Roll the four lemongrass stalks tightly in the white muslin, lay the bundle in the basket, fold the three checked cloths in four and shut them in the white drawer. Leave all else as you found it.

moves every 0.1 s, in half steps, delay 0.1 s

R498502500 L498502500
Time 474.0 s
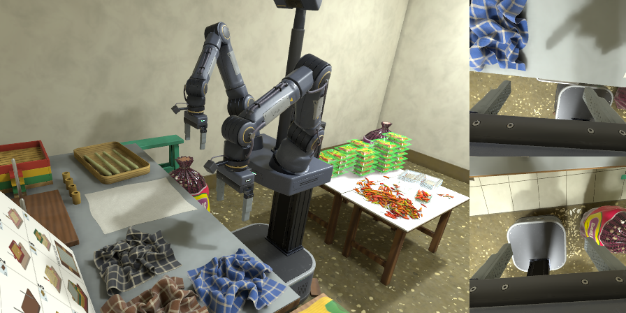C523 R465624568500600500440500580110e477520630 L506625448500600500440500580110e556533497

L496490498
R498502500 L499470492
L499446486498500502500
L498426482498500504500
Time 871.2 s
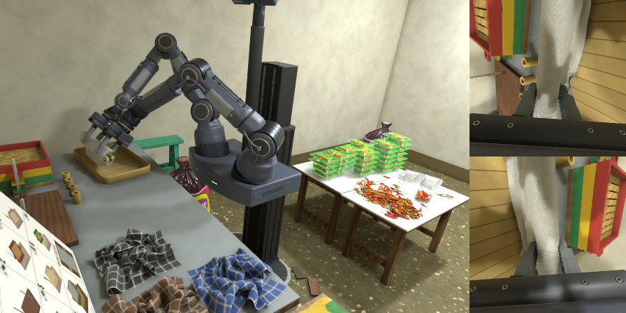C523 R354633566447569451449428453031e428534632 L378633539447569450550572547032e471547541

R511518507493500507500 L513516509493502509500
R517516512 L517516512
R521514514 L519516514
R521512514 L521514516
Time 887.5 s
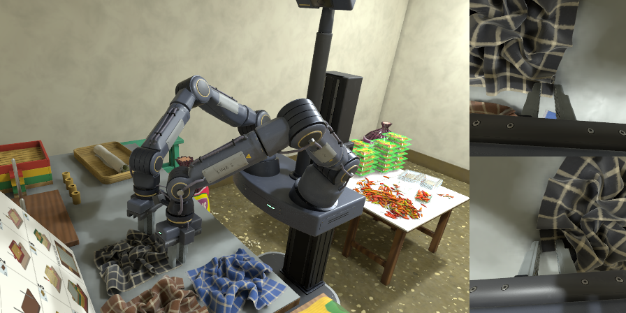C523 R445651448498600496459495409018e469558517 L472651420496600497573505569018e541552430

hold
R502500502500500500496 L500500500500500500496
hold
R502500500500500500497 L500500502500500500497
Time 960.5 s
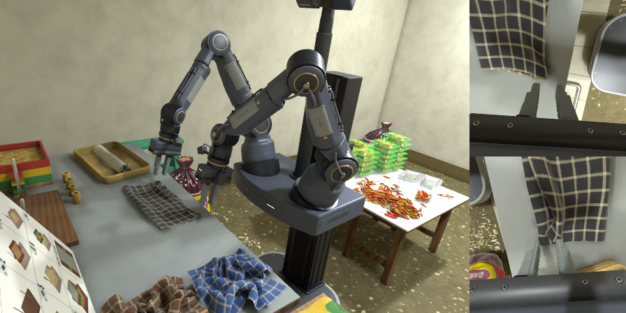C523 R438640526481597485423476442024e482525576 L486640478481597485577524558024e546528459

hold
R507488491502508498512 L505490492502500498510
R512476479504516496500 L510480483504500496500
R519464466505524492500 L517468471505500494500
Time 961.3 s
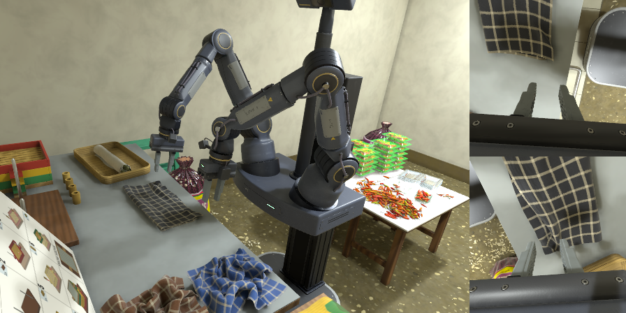C523 R443632516487599494408485463036e484524571 L490631469486598489579517559034e555526452

R524492460501536494500 L526472456505500494500
R522496462498536496500 L528480456504500496500
R522496460498536496500 L528486454502500496500
R524498458498536496500 L533490451502500496500
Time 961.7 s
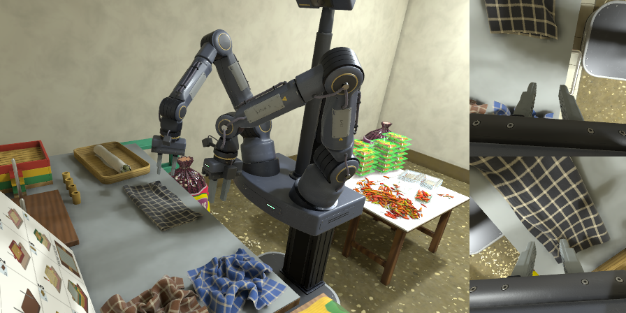C523 R447630507489599497401489488036e483524564 L495626460490599493579512560034e564525448

R524498458498536496500 L533492449502500496500
R524498458498536496500 L533494449502500496500
R524498458498538496500 L533494451502500496500
R524500458498538496500 L533494449502500496500
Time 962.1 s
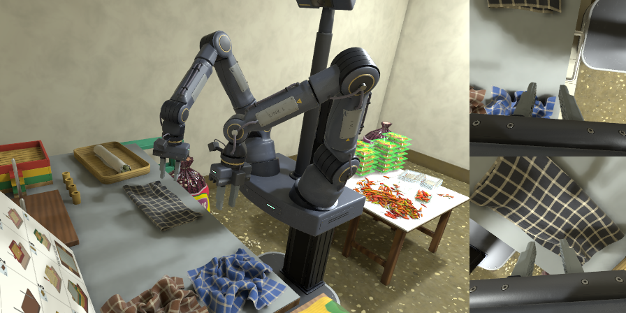C523 R452630498492600499401493515036e483525557 L502625449493600495580509560034e571524446

R524500458499536494500 L533494449502500496500
R524498456499536494500 L533492449502500496500
R524498456498536496500 L533492451
R522500460500536496500 L533494451502500496500
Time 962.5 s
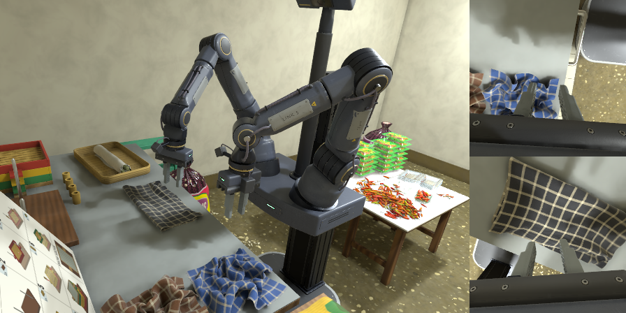C523 R457630489496600500409496541036e484526549 L508623439495600497580506560034e578524445

R522500462500538496500 L535494449
R520502462498536496500 L533494451502500496500
R524504460498536496500 L533492449
R528518452498536496500 L530494453502500496500
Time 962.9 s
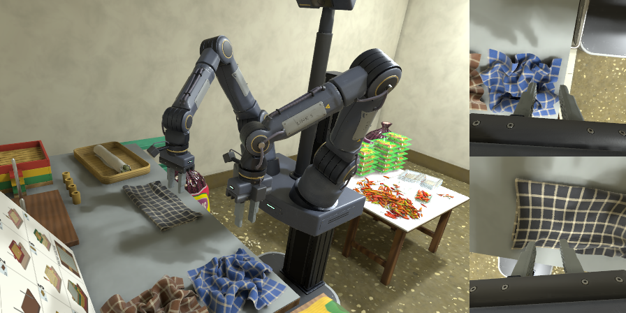C523 R461631480499600500423499564036e485528542 L515622428497600499580503560034e582524444

R531526447498532498500 L528494456502500496500
R526526454500524500500 L523496466
R519518470500516500500 L516496477500500498500
R507508489498508500500 L507496493
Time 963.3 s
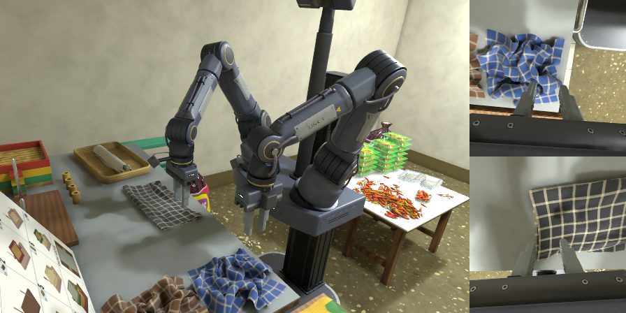C523 R467636470500600500438500578036e487531531 L521622419499600500580500560034e585524443

hold
hold
hold
hold
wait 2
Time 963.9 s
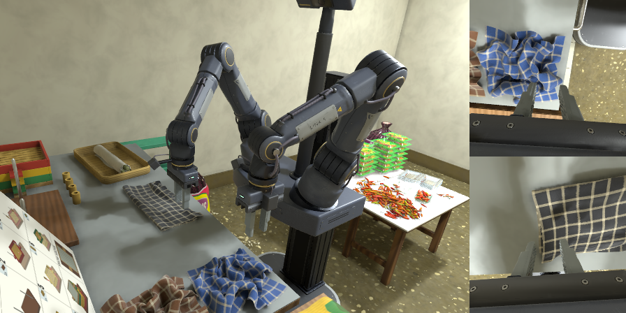C523 R467636469500600500439501580036e487532530 L521621418500600500580500560034e585524443

R502498504 L500498504
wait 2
R500500502
hold
R500502502
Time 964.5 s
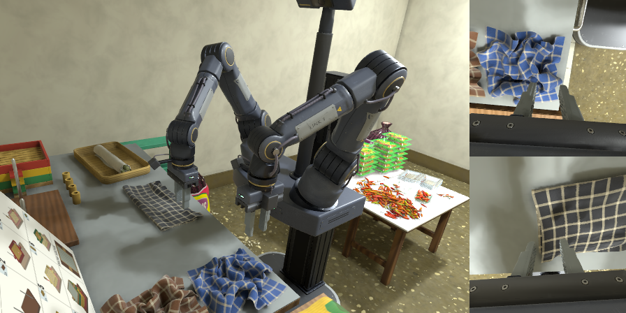C523 R467637469500600500439501580036e487532530 L521621419500600500580500560034e585524443

R500508502502500502500
R500516500
R502524500
R502528500
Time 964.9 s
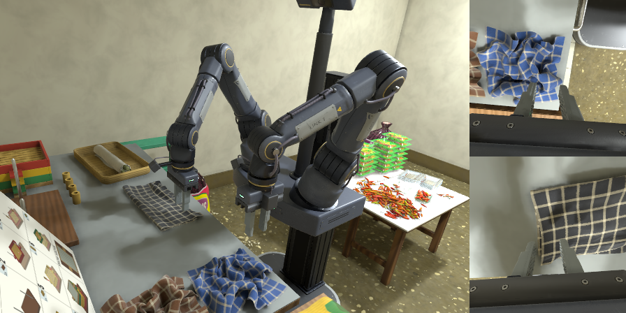C523 R467639469499600501439499579036e487532529 L521621419500600500580500560034e585524443

R500528500502500502500
R500528500
R502528500502500502500
R500528502
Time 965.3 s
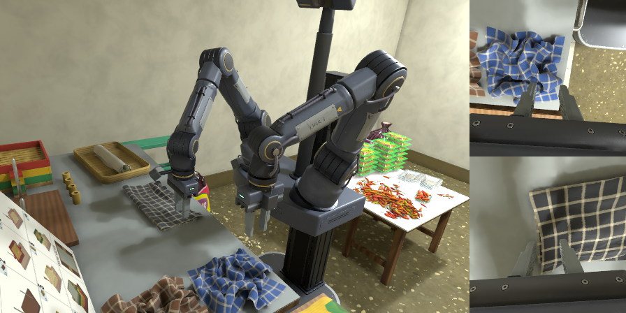C523 R467645469499600502439498579036e486535525 L521621419500600500580500560034e585524443

R500526500
R500522500
R500516502
R500508502
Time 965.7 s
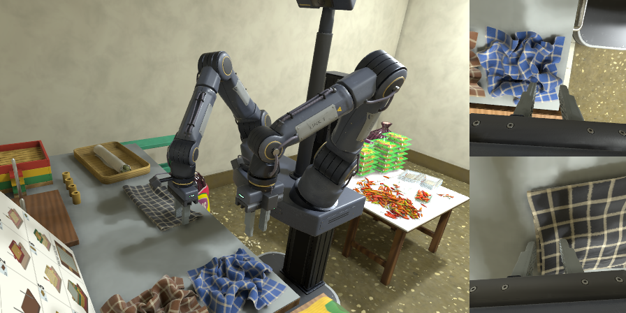C523 R467651469498600502439497579036e486538522 L521621419500600500580500560034e585524443

R500502502
hold
hold
R500500502502500500492
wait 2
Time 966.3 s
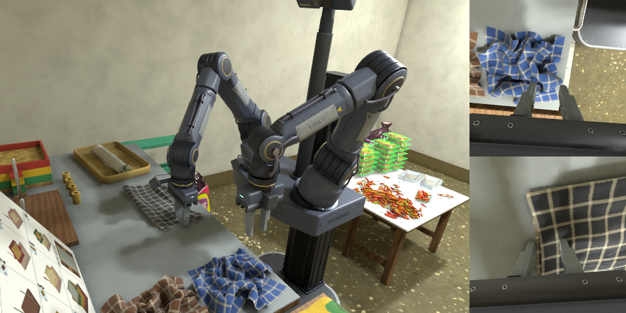C523 R467651469498600502439497579036e485538521 L521621419500600500580500560034e585524443

hold
R502500502500500500492
hold
R502500502500500500492
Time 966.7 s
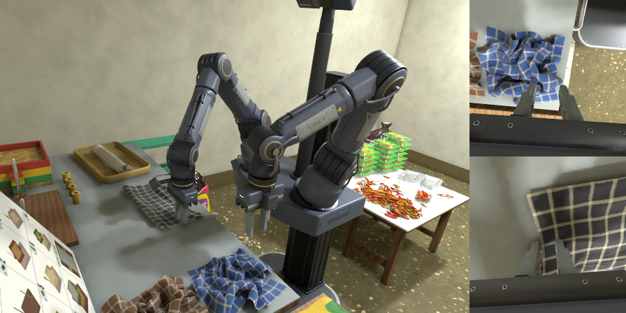C523 R467651468498600503439497579022e485538521 L521621419500600500580500560034e585524443

hold
R500500502500500502494
hold
R500500502500500500496
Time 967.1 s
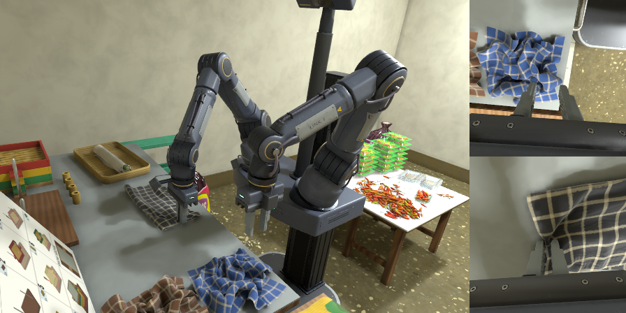C523 R467651468498600503439496579009e486538521 L521621419500600500580500560034e585524443

hold
R500504502498500500497
R502502502
hold
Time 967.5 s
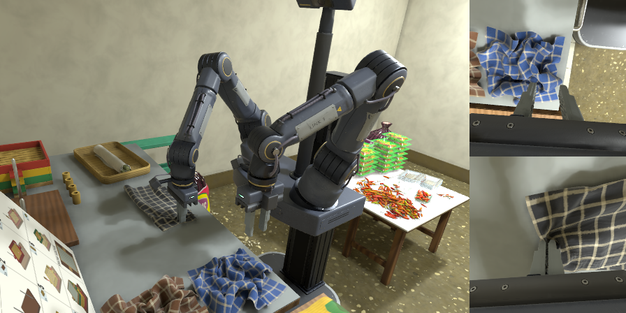C523 R467651469498600503439496579002e486538521 L521621419500600500580500560034e585524443

hold
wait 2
R497492506
R493482511
R486468519
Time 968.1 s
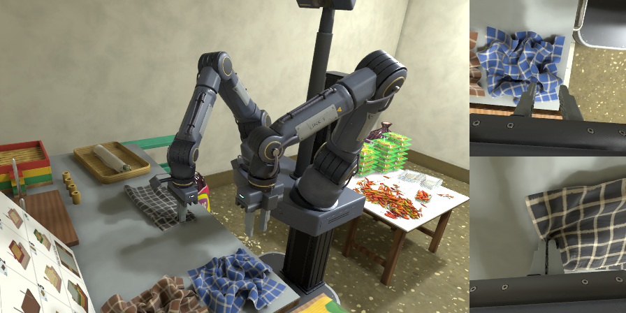C523 R467650469498600502439497579002e486538522 L521621419500600500580500560034e585524443

R484460525
R481458528498502498500
R479460528
R477460528498500498500
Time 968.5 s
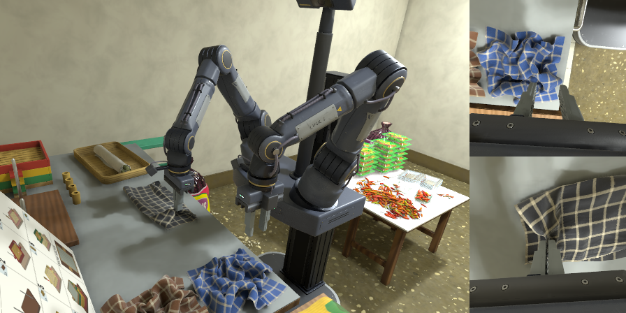C523 R463642474499600501440498580002e485534528 L521621419500600500580500560034e585524443

R477460528
R477464528498500498500
R477464530496500498500
R475468532496500498500
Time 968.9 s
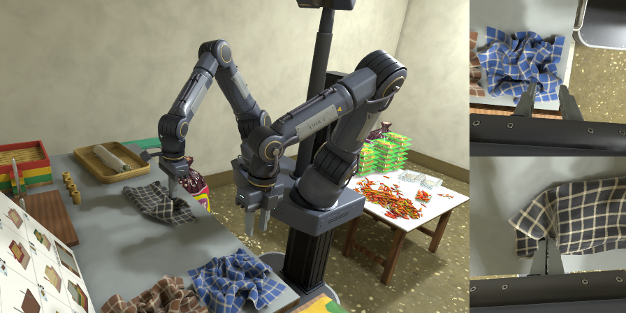C523 R458635479500600500440500580002e484530536 L521621419500600500580500560034e585524443

R475472534496500498500
R473476534496500496500
R475478530496500496500
R482482524496500498500
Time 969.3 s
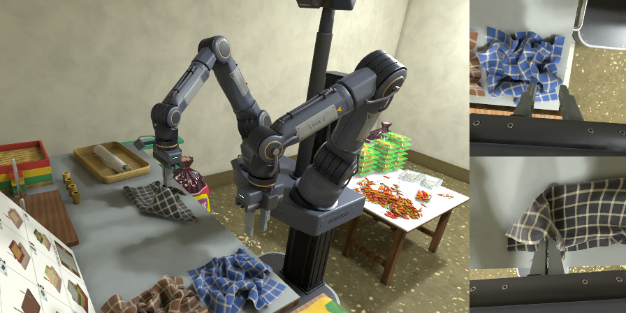C523 R452629486502600497440504580002e483528544 L521621419500600500580500560034e585524443

R488486517
hold
hold
hold
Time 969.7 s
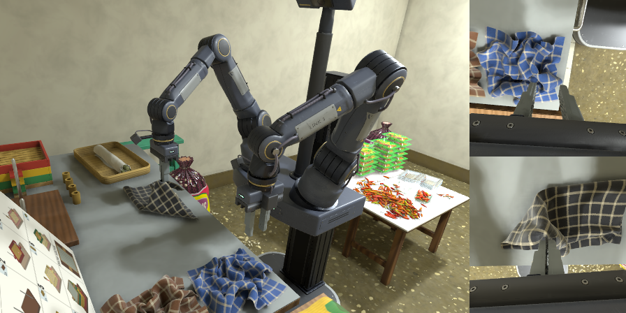C523 R450627489503600496440505580002e483527548 L521621419500600500580500560034e585524443

hold
hold
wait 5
R507500493
R512504483
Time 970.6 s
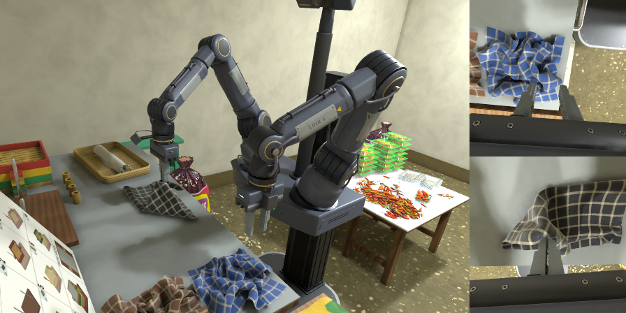C523 R450627489503600496440505580002e483527548 L521621419500600500580500560034e585524443

R519506470502500502500
R524508462504500504500
R526510460504500504500
R526512462504500502500
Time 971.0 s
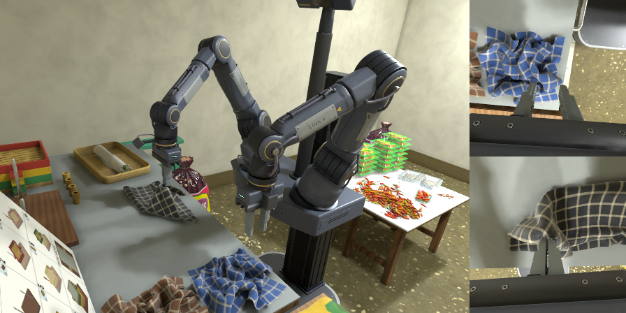C523 R453628483502600498440503580002e484528543 L521621419500600500580500560034e585524443

R523514464504500502500
R523520466504500502500
R523526468504500504500
R523530470504500504500
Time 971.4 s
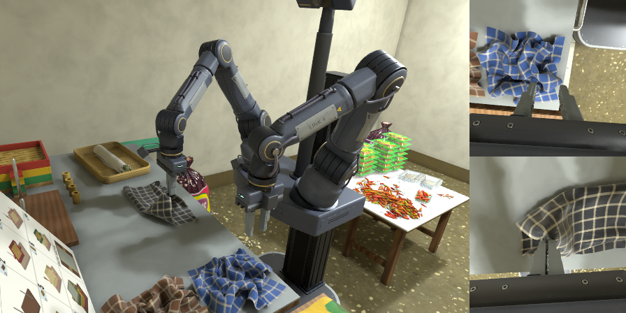C523 R458632475500600501440499580002e485530535 L521621419500600500580500560034e585524443

R520530474506500505500
R520532476506500505500
R522534480504500504500
R523538486504500502500
